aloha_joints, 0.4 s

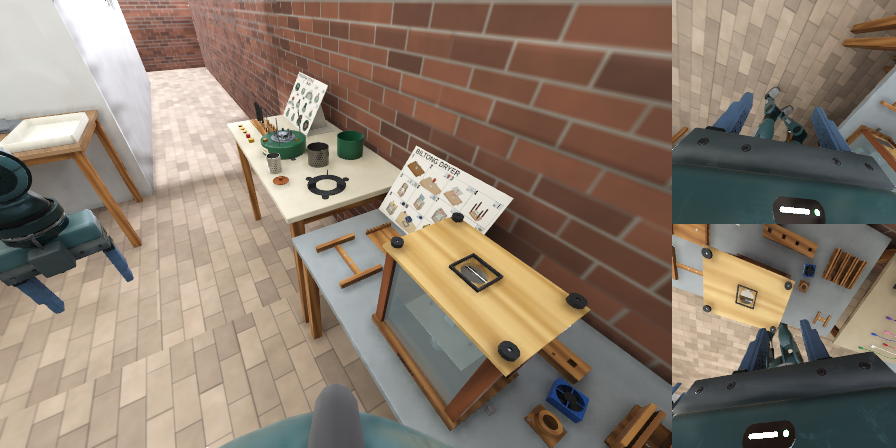R joints 152 63 -120 93 -63 115 -123, 375 -389 608, 1 0 -100, -48 -88 0, 44. L joints 76 82 -71 114 90 -95 73, 375 390 357, 0 0 -100, 64 -76 0, 82. Torso joints 492. Base. Head 0 40. Camera 114 0 709, 77 0 -64, 0 -100 0
[1.320, 1.426, -1.240, 1.998, 1.572, -1.664, 1.266, 0.75, 2.660, 1.108, -2.102, 1.615, -1.095, 2.012, -2.154, 0.40, 0.492, 0.000, 0.000, 0.000, 0.001, 0.698]

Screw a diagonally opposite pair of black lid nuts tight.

[1.320, 1.424, -1.240, 1.997, 1.572, -1.665, 1.266, 0.75, 2.659, 1.107, -2.102, 1.613, -1.095, 2.012, -2.155, 0.40, 0.492, 0.041, 0.031, -0.182, 0.003, 0.698]
